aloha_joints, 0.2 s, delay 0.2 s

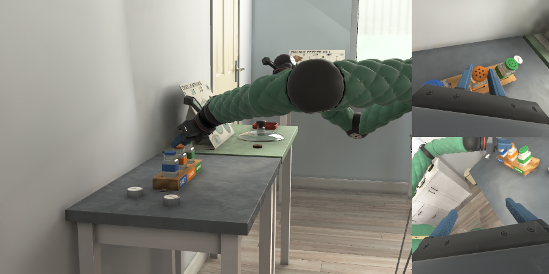R joints 49 39 -36 120 -76 73 -4, 650 -46 1007, -9 87 -49, 91 -13 -39, 110. L joints 94 64 -105 112 -135 35 53, 860 319 878, 77 -28 -58, -35 -94 -1, 34. Torso joints 547. Camera 112 1831 1188, 39 -90 -17, -92 -40 -1
[1.642, 1.122, -1.837, 1.958, -2.364, 0.606, 0.933, 0.31, 0.859, 0.685, -0.624, 2.086, -1.320, 1.267, -0.077, 1.00, 0.547]

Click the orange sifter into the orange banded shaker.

[1.623, 1.114, -1.840, 1.946, -2.374, 0.595, 0.941, 0.22, 0.856, 0.683, -0.626, 2.081, -1.322, 1.267, -0.083, 1.00, 0.549]
